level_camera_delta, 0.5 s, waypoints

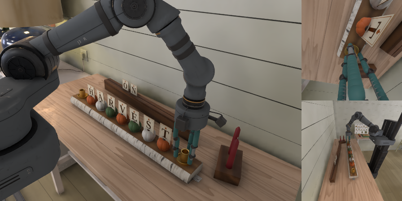R 132 496 516, -1 100 0, -40 0 91, 45. Base. Camera 570, 1 49 87, 100 -3 0

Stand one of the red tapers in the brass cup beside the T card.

R505462502500493500501 B500500500
